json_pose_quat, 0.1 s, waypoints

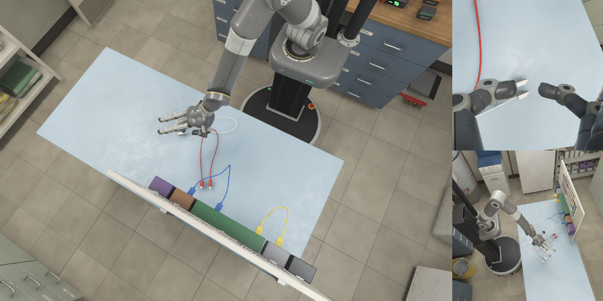R 554 -283 125, 42 -40 -82, 39 -73 56, 29, tips 0 -27 158, 30 125 157, 0 25 160, -30 122 159. Base. Camera 822 112 1162, -25 -19 -95, -46 88 -6
{"arm": {"position": [0.554, -0.283, 0.125], "rotation": [0.261, 0.917, 0.259, 0.156], "gripper": 0.029, "thumb": [0.000, -0.027, 0.158], "index": [0.030, 0.125, 0.157], "middle": [0.000, 0.025, 0.160], "ring": [-0.030, 0.122, 0.159]}, "base": [0.000, 0.000, 0.000]}

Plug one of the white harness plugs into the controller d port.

{"arm": {"position": [0.547, -0.292, 0.125], "rotation": [0.248, 0.945, 0.118, 0.180], "index": [0.030, 0.124, 0.158], "middle": [0.000, 0.025, 0.159], "ring": [-0.030, 0.126, 0.155]}}
